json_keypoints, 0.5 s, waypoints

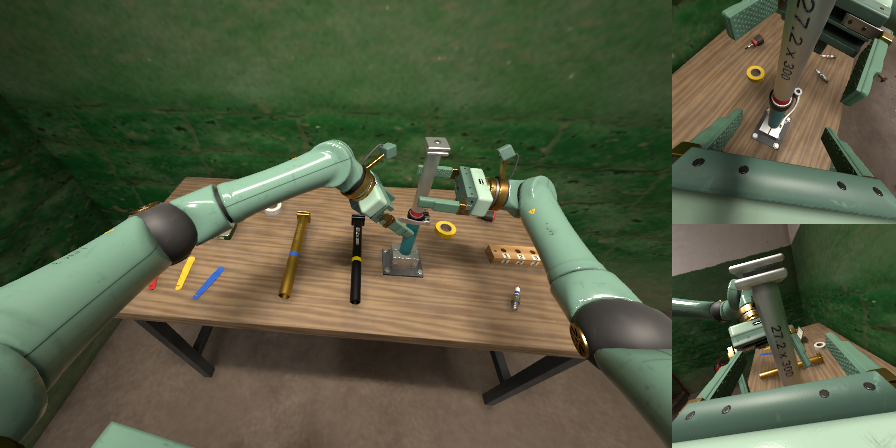R 620 -67 278, -1 100 0, 100 1 -2, 110. L 591 -25 211, 26 -66 -70, -93 -38 1, 110. Base. Camera 143 18 606, 69 15 -70, 22 -98 0
{"right": {"points": [621.0, -187.3, 278.4, 555.3, -67.7, 279.7, 685.3, -66.9, 277.3]}, "left": {"points": [559.7, 54.9, 295.3, 531.1, -49.1, 211.6, 651.6, -0.3, 210.8]}, "base": [0.0, 0.0, 0.000]}

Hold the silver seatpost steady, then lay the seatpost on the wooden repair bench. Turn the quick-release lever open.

{"right": {"points": [621.6, -184.8, 277.7, 555.3, -65.5, 279.2, 685.3, -64.1, 277.6]}, "left": {"points": [560.3, 53.8, 293.6, 531.4, -49.8, 209.5, 652.3, -2.0, 209.7]}}
